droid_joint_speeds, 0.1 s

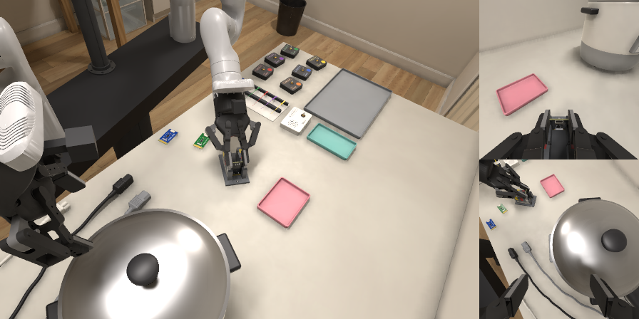R joints -29 20 14 90 -26 74 99, 470 -523 248, 22 27 -94, 75 -66 -2, 85. L joints 21 57 -39 102 -24 -32 51, 550 -195 66, 52 -64 -56, -78 -63 0, 27. Camera 706 -611 603, -21 59 -78, 89 44 10

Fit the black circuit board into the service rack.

[0.00, 0.00, 0.00, 0.00, 0.00, 0.00, 0.00, 0.00, 0.02, -0.12, 0.03, 0.00, -0.09, 0.10, 0.01, 1.00]
